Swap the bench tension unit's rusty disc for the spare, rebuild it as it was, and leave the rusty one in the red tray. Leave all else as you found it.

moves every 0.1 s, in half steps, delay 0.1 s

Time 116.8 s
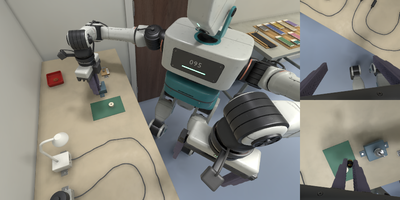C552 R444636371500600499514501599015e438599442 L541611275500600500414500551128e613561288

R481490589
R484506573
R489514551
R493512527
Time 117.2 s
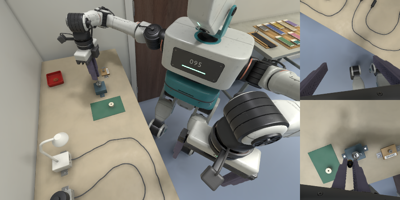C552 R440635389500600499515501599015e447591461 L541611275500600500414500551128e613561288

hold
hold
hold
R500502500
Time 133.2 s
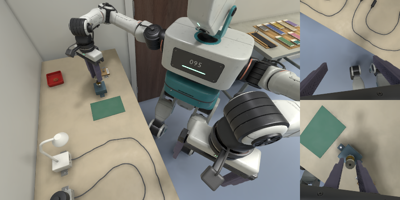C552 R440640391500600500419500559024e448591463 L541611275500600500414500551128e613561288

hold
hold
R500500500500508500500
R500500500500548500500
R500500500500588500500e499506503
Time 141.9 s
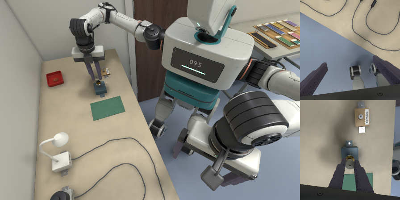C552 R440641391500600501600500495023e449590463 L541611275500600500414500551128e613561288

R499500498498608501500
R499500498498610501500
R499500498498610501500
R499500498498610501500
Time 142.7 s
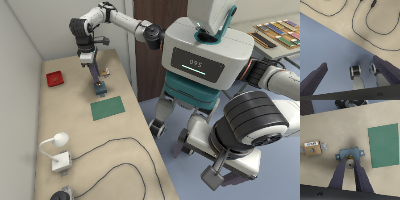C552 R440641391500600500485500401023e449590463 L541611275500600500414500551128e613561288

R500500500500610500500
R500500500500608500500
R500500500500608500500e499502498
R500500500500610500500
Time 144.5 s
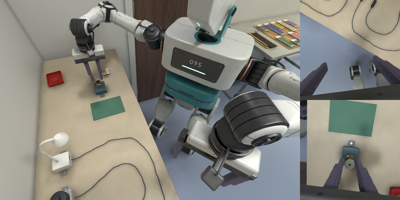C552 R440641390500600500414500450034e449589463 L541611275500600500414500551128e613561288

R500500500500400500500
R500500500500400500500e498508501
R500500500500398500500
R500500500498398501500
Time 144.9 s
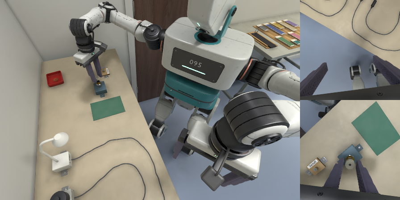C552 R440641390500600500473500404034e449590463 L541611275500600500414500551128e613561288

R500500500500398500500
R500500500501400502500
R500500500501400502500
R500500500500398500500
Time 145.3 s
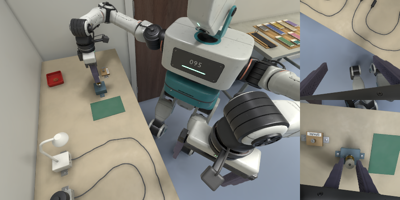C552 R440641391499600500548501412034e449590463 L541611275500600500414500551128e613561288

R500500500500398500500
R500500500500400500500
R500500500500400500500
R500500500500398500500
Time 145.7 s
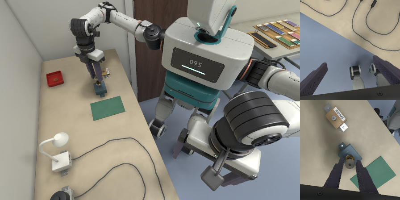C552 R440641391500600500596500472034e449590463 L541611275500600500414500551128e613561288

R500500500500398500500e498506497
R500500500500398500500
R500500500500398500500
R500500500502400499500
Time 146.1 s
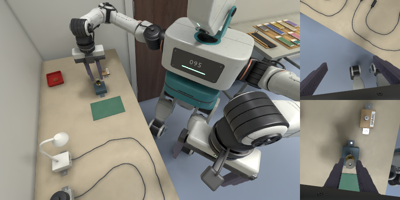C552 R440641391500600500588500548034e449591463 L541611275500600500414500551128e613561288

R500500500500400500500
R500500500500398500500
R501500502501398502500
R500500500501400502500
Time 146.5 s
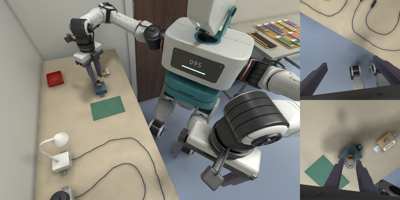C552 R440641391500600500529500596034e449591463 L541611275500600500414500551128e613561288

R500500500500400500500
R500500500502398499500
R500500500500398500500e496510498
R500500500500398500500
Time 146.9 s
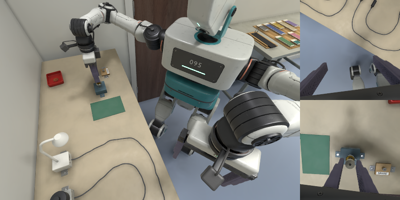C552 R440641391500600500454500589034e449591463 L541611275500600500414500551128e613561288

R500500500501406502500
R500500500501442502500
hold
R500500500500498500500
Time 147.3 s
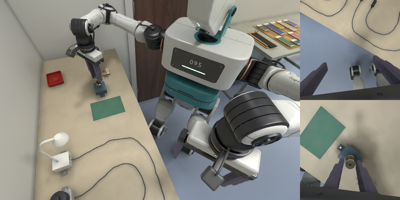C552 R440641391499600500419500559034e449592463 L541611275500600500414500551128e613561288

R500500500500500500466
hold
hold
hold
hold
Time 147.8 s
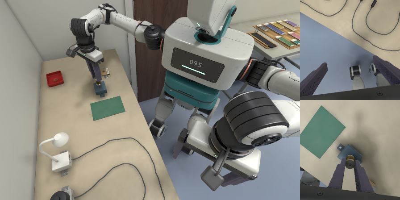C552 R440641391499600500419499559023e448592463 L541611275500600500414500551128e613561288

hold
R500500500499508498500
R500500500499548498500
R500500500500588500500
R500500500500604500500
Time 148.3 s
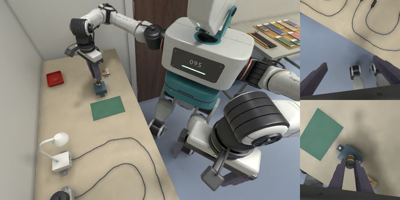C552 R440641391500600500437500578023e448592463 L541611275500600500414500551128e613561288

R500500500499608498500
R500500500499610498500
R500500500498610501500
R500500500498610501500
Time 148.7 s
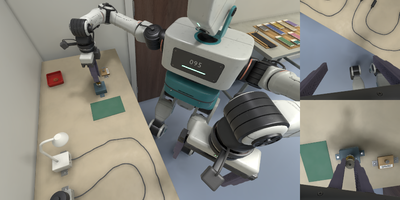C552 R440641391500600500515500599023e449591463 L541611275500600500414500551128e613561288

R500500500498608501500
R500500500498608501500
R500500500498610501500
R500500500498610501500e500504500
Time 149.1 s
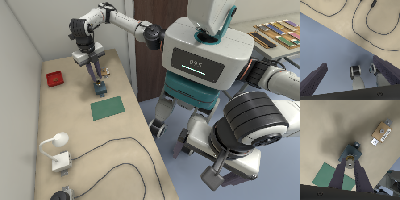C552 R440641391500600500583500555023e449590463 L541611275500600500414500551128e613561288

R500500500498608501500
R500500500498608501500
R500500500500610500500
R500500500500610500500
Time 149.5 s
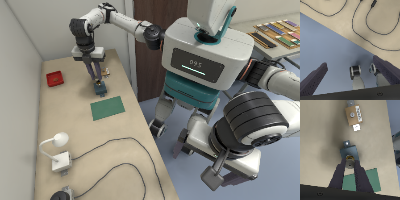C552 R440641391500600500597500475023e449591463 L541611275500600500414500551128e613561288

R500500500500610500500
R500500500500608500500
R500500500498608501500
R500500500498610501500
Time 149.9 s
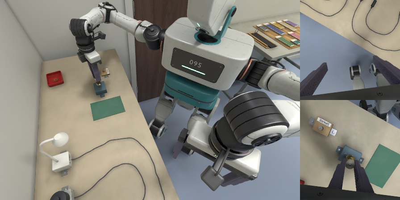C552 R440641391500600500547500412023e449590463 L541611275500600500414500551128e613561288

R500500500500610500500e499504503
R500500500500608500500
R500500500498608501500
R500500500498610501500
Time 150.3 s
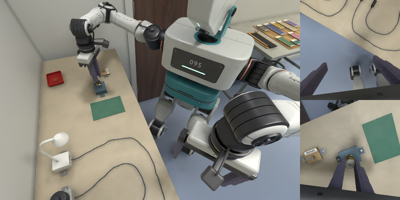C552 R440641391500600500466500406023e449590463 L541611275500600500414500551128e613561288

R500500500500610500500
R500500500498610501500
R500500500498602501500
R500500500500562500500
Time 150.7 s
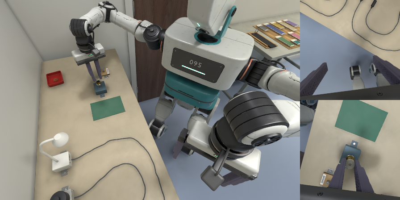C552 R440641391500600500407500463023e449589464 L541611275500600500414500551128e613561288

R500500500500520500500
hold
hold
R500500500500500500511
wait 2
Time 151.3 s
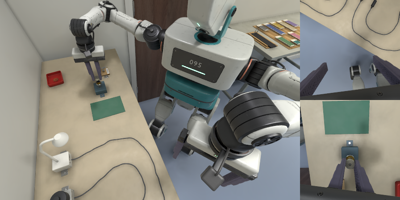C552 R440641391500600500402500480023e449589464 L541611275500600500414500551128e613561288

hold
hold
hold
R500500500500476500500
